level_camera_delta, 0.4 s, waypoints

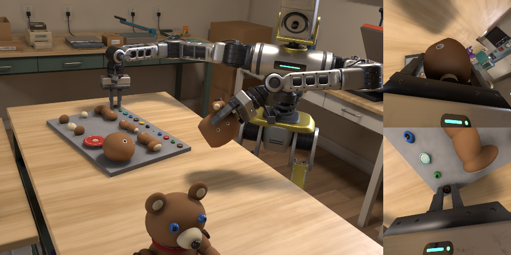R -270 590 1527, 0 100 0, -93 0 -37, 19. L 121 470 1087, -72 65 -23, -36 -64 -68, 98. Base. Camera 625, 3 40 92, 100 -8 0

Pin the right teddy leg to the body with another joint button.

R502458481500500500481 L500499500500500500490 B500500500
